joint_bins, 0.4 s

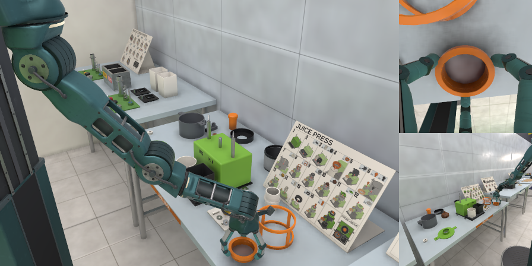R joints -4 34 33 43 -69 80, 533 99 34, 0 0 -100, -6 -100 0, 86, tips 0 -53 153, 45 26 152, -44 25 152. Torso joints 745. Base. Camera 497 -694 860, -10 88 -46, 99 10 -2

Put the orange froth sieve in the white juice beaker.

109 99 214 118 93 176 123 128 128 128 127 127 128 129 127 127 128 128 128 128
